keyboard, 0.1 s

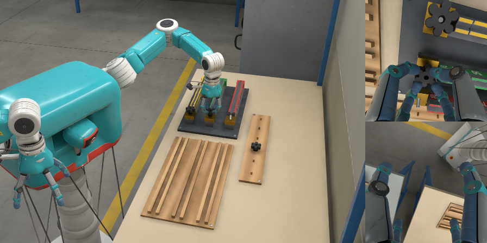R -354 727 769, 0 100 0, 64 1 77, 126, tips 0 -73 123, 72 0 123, 0 72 123, -72 0 123. L 112 923 1443, 0 100 1, -68 -1 73, 22, tips 0 17 122, 22 0 122, 0 -18 123, -22 0 122. Base. Camera 1871, 0 56 83, 100 0 0

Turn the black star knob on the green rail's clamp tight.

L> r1 q1 x3 thumb 0 8 4 index 11 0 5 middle 0 -12 6 ring -11 0 5
